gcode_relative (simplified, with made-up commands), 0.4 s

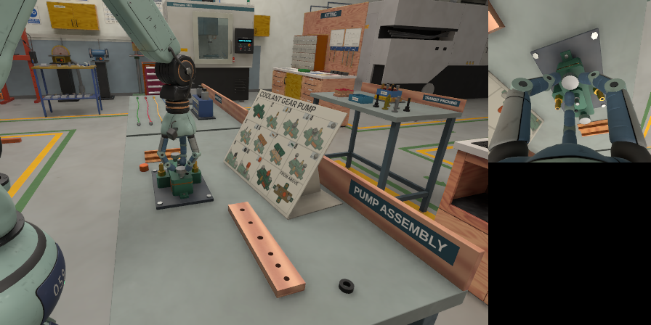R 346 203 99, -1 0 -100, -68 74 0, 32, tips 0 -24 146, 21 12 146, -21 12 147. Base. Camera 263 -536 409, 32 87 -38, 94 -33 2

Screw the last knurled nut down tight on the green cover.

G91 G1 X0.0 Y0.0 Z-1.0 A0.4 B-0.2 C51.4 S32.5
